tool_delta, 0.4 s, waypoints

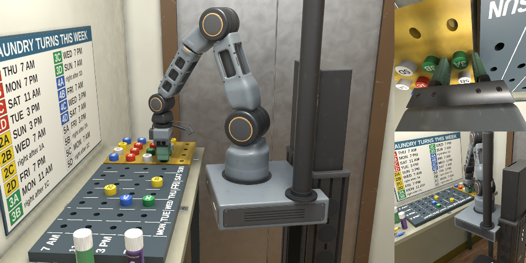R -126 492 1332, 0 100 0, -9 0 -100, 45. Base. Camera 540, 0 29 96, 100 2 0

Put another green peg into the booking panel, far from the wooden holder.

R500500510500500500480
